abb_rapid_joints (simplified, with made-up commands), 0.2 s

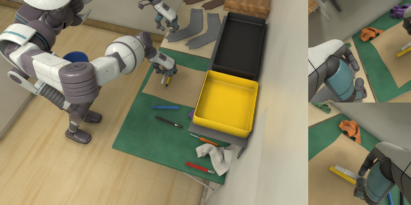R joints 149 25 -115 119 62 -69 101, 689 54 868, 0 1 -100, 100 3 0, 0, tips 24 43 133, 27 70 135, 9 56 81. L joints 134 76 -86 134 68 -77 59, 622 290 956, 1 0 -100, -100 1 -1, 11, tips 24 -36 133, 26 -80 135, 9 -54 93. Torso joints 284. Base. Camera 931 -805 1918, -19 53 -83, 95 32 -1
T_ROB_R: MoveAbsJ [149.2,24.6,-115.3,118.7,62.2,-68.6,100.9], v10, fine, tool0;
T_ROB_R: g_MoveTo 0.0;
T_ROB_R: Set_thumb [24.4,43.3,133.3];
T_ROB_R: Set_index [27.2,69.5,135.4];
T_ROB_R: Set_middle [8.6,55.7,80.6];
T_ROB_L: MoveAbsJ [134.3,76.2,-86.0,133.9,68.2,-77.2,59.5], v10, fine, tool0;
T_ROB_L: g_MoveTo 10.5;
T_ROB_L: Set_thumb [24.3,-36.4,133.3];
T_ROB_L: Set_index [26.2,-80.1,135.0];
T_ROB_L: Set_middle [8.6,-54.5,92.5];
Set_torso [284.4];
Set_base [0.0,0.0,0.0];

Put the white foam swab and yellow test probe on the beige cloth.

T_ROB_R: MoveAbsJ [149.2,24.4,-115.3,118.5,62.6,-68.6,100.5], v10, fine, tool0;
T_ROB_R: Set_thumb [25.1,46.9,132.0];
T_ROB_R: Set_index [28.1,64.7,132.6];
T_ROB_R: Set_middle [8.6,55.8,80.5];
T_ROB_L: g_MoveTo 10.6;
T_ROB_L: Set_thumb [24.4,-36.5,133.3];
T_ROB_L: Set_index [26.2,-80.1,134.9];
T_ROB_L: Set_middle [8.6,-54.2,92.5];
Set_base [0.2,0.1,0.0];
